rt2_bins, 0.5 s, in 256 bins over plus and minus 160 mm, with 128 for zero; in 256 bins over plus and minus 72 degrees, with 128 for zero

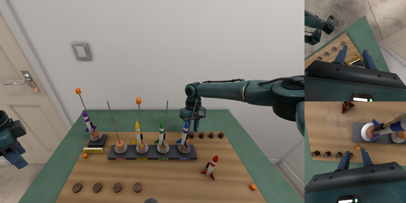R 533 -200 109, -24 -6 -97, -26 97 0, 34. L 327 393 229, -3 3 -100, 71 70 0, 47. Base. Head 0 35. Camera 118 -1 576, 82 -1 -57, -1 -100 0

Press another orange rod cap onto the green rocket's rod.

0 129 134 102 128 128 127 176 128 128 128 128 128 128 146 128 128 128 128 128
